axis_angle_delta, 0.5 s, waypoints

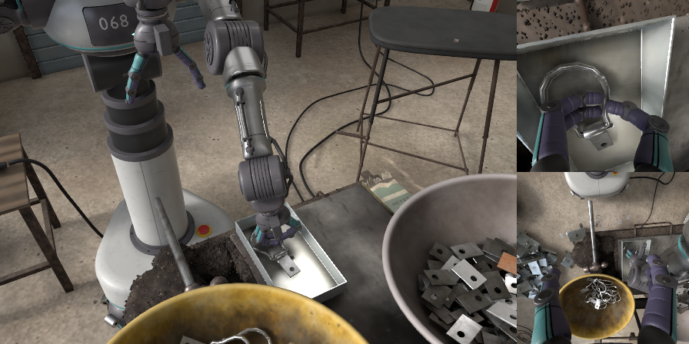R 326 8 290, 0 0 -100, 0 100 0, 83, tips 0 -50 96, 8 49 97, -8 49 97. L 436 137 6, -1 20 -98, 27 94 19, 2, tips 0 8 83, 8 -5 85, -8 -5 85. Camera 839 -104 600, -66 33 -68, 45 89 0

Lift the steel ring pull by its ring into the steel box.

right position: 0.0 0.0 0.0
left position: 0.0 0.0 0.0; gripper: 1.3; thumb: 0.0 0.4 0.0; index: 0.0 -0.7 0.0; middle: 0.0 -0.6 0.0
